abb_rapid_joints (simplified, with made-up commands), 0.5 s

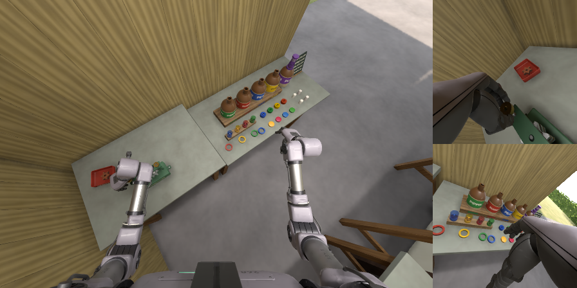R joints 5 15 100 13 -68 3, 514 -351 219, 0 0 -100, 100 0 0, 96, tips 15 -12 123, 26 105 124, 5 106 125, -16 106 122, -40 102 103. L joints -7 15 100 -20 -105 107, 318 463 181, 0 0 -100, 33 -94 0, 22, tips 15 -28 124, 22 -65 126, 5 -65 126, -12 -59 122, -31 -60 109. Torso joints 706. Base. Camera 216 0 954, 36 0 -93, 0 -100 0
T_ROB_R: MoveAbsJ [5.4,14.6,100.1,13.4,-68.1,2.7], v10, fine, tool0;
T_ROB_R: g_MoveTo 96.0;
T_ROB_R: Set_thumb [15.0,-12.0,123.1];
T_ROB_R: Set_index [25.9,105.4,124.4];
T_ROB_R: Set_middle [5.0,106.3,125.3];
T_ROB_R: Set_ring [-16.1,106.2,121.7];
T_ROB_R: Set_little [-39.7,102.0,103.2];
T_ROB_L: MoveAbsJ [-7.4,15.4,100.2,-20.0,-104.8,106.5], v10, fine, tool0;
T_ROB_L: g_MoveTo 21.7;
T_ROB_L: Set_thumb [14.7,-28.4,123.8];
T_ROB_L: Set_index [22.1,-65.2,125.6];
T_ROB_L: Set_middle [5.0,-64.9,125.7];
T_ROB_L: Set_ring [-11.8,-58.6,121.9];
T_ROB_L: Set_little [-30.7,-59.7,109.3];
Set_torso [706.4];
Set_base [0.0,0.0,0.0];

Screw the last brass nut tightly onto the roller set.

T_ROB_L: MoveAbsJ [-7.2,14.8,98.3,-20.5,-103.2,107.0], v20, fine, tool0;
T_ROB_L: g_MoveTo 6.9;
T_ROB_L: Set_thumb [17.0,-47.4,117.9];
T_ROB_L: Set_index [21.1,-53.1,122.2];
T_ROB_L: Set_middle [5.0,-57.8,123.1];
T_ROB_L: Set_ring [-12.0,-58.5,121.9];
T_ROB_L: Set_little [-31.1,-59.5,109.3];
